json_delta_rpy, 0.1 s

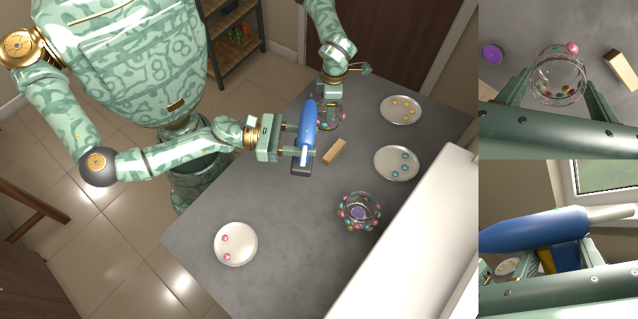R 569 176 1035, 73 69 0, 69 -73 1, 50. L 435 376 879, 0 0 -100, 72 -69 0, 77. Base. Camera 852 -113 1625, -50 19 -84, 57 81 -16

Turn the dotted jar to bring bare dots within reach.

{"right": {"grip": 0.44}, "left": {"position": {"x": 0.0, "y": 0.5, "z": -1.4}, "rotation": {"roll": -0.1, "pitch": 0.0, "yaw": 2.3}, "grip": 0.66}}
